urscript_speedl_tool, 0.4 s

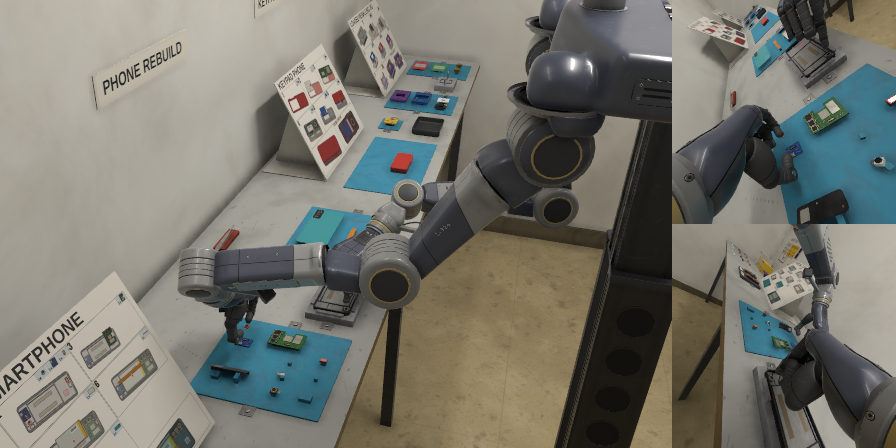R 41 799 1115, -28 91 -29, -64 -40 -65, 0, tips 21 44 80, 18 47 124, 6 43 74, -10 41 66, -22 39 60. L -153 815 1022, 1 100 3, -28 3 -96, 16, tips 17 -25 106, 17 -69 108, 6 -43 74, -10 -41 66, -22 -39 59. Base. Camera 849, 1 49 87, 100 -2 0

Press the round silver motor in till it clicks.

speedl(in_tool([0.001, -0.013, 0.037, 0.01, 0.00, 0.00]), a=5) # right
rq_move(255) # right
set_thumb([0.000, 0.000, 0.000]) # right
set_index([0.000, 0.000, 0.000]) # right
set_middle([0.000, 0.000, 0.000]) # right
set_ring([0.000, 0.000, 0.000]) # right
set_little([0.000, 0.000, 0.000]) # right
speedl(in_tool([0.000, 0.000, 0.000, 0.00, 0.00, 0.00]), a=5) # left
rq_move(211) # left
set_thumb([0.000, 0.000, 0.000]) # left
set_index([0.000, 0.000, 0.000]) # left
set_middle([0.000, 0.000, 0.000]) # left
set_ring([0.000, 0.000, 0.000]) # left
set_little([0.000, 0.000, 0.000]) # left
set_base([0.000, 0.000, 0.000])
